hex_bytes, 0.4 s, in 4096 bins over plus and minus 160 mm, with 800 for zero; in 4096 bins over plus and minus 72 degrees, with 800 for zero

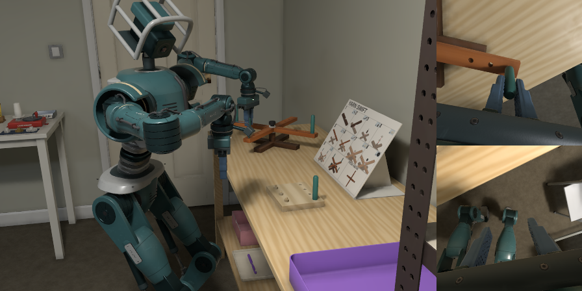R 1 487 1258, 0 100 1, -3 1 -100, 58. L 119 498 1871, 0 100 1, -60 1 -80, 17. Base. Camera 659, -1 31 95, 100 3 0

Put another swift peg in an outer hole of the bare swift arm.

80080080080080080079D7FF800850800800800FFF800800800
